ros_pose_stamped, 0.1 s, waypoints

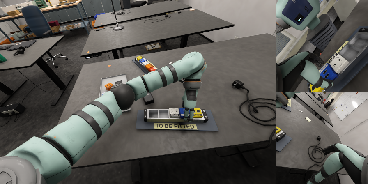R 515 -258 179, 0 0 -100, 100 0 0, 81, tips 13 -10 103, 18 89 104, 3 90 105. L 532 15 61, 2 1 -100, 95 32 2, 53, tips 13 -6 104, 18 -71 106, 3 -71 106. Base. Camera 232 38 500, 57 37 -73, 42 -90 -13
right_pose: {position: {x: 0.5155, y: -0.2583, z: 0.1793}, orientation: {x: -0.707, y: -0.707, z: 0.001, w: 0.001}}
right_gripper: {position: 0.0806}
right_thumb: {thumb_x: 0.0126, thumb_y: -0.0103, thumb_z: 0.1033}
right_index: {index_x: 0.0178, index_y: 0.0890, index_z: 0.1043}
right_middle: {middle_x: 0.0034, middle_y: 0.0896, middle_z: 0.1053}
left_pose: {position: {x: 0.5319, y: 0.0148, z: 0.0614}, orientation: {x: 0.582, y: 0.813, z: 0.011, w: 0.005}}
left_gripper: {position: 0.0525}
left_thumb: {thumb_x: 0.0129, thumb_y: -0.0057, thumb_z: 0.1045}
left_index: {index_x: 0.0175, index_y: -0.0709, index_z: 0.1058}
left_middle: {middle_x: 0.0027, middle_y: -0.0707, middle_z: 0.1057}
base: {forward: 0.0000, left: 0.0000, turn_left: 0.000}

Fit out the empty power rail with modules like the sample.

right_pose: {position: {x: 0.5157, y: -0.2582, z: 0.1791}, orientation: {x: -0.707, y: -0.707, z: 0.001, w: 0.000}}
left_pose: {position: {x: 0.5321, y: 0.0159, z: 0.0710}, orientation: {x: 0.582, y: 0.813, z: 0.008, w: 0.003}}
left_gripper: {position: 0.0623}
left_thumb: {thumb_x: 0.0130, thumb_y: -0.0012, thumb_z: 0.1043}
left_index: {index_x: 0.0175, index_y: -0.0750, index_z: 0.1056}
left_middle: {middle_x: 0.0027, middle_y: -0.0750, middle_z: 0.1056}
base: {forward: 0.0001, left: -0.0002, turn_left: 0.000}
